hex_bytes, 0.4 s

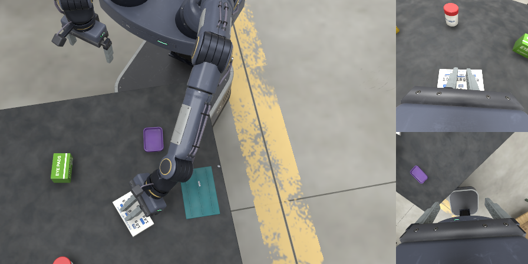R -263 1133 761, 0 100 0, -88 0 47, 110. L -160 1346 357, -62 71 -34, -49 0 87, 20. Camera 1383, 3 91 41, 100 -3 0

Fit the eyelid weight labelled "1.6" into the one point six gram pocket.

8008028008008008010007BF8038548657F57A4D56
